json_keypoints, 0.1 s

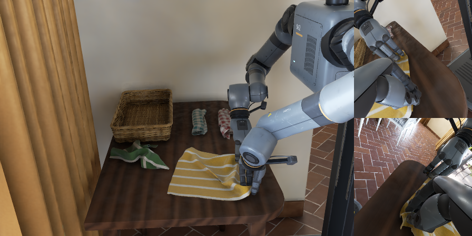R 299 18 32, 1 0 -100, 5 100 0, 0, tips 15 41 123, 24 55 125, 6 57 126, -13 48 121. L 310 192 33, 0 0 -100, 7 100 0, 0, tips 15 -42 124, 24 -50 125, 6 -53 126, -13 -49 122. Base. Camera 538 1063 648, -1 -92 -40, -100 3 -4
{"right": {"points": [298.2, 18.1, 151.6, 298.5, 8.5, 31.6, 299.4, 28.4, 31.7], "thumb": [15.0, 41.2, 122.9], "index": [24.2, 54.6, 125.2], "middle": [5.6, 56.9, 126.1], "ring": [-12.7, 48.3, 121.2]}, "left": {"points": [310.9, 192.6, 153.1, 311.2, 202.3, 33.0, 309.8, 182.3, 33.1], "thumb": [15.2, -42.2, 124.4], "index": [23.7, -49.8, 124.7], "middle": [5.6, -52.7, 126.0], "ring": [-12.7, -49.3, 121.9]}, "base": [0.0, 0.0, 0.000]}

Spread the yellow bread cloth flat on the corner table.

{"right": {"points": [288.6, 14.9, 146.5, 288.5, 5.2, 26.4, 290.3, 25.1, 26.5], "thumb": [19.3, 60.2, 115.1], "index": [23.2, 41.3, 119.7], "middle": [5.6, 48.4, 122.2], "ring": [-13.2, 48.9, 121.2]}, "left": {"points": [310.4, 190.1, 148.8, 311.1, 200.4, 28.8, 309.1, 180.3, 28.8], "thumb": [19.7, -66.2, 115.1], "index": [22.9, -36.6, 119.3], "middle": [5.6, -44.3, 121.5], "ring": [-12.8, -45.2, 120.1]}, "base": [-0.1, 0.0, 0.000]}
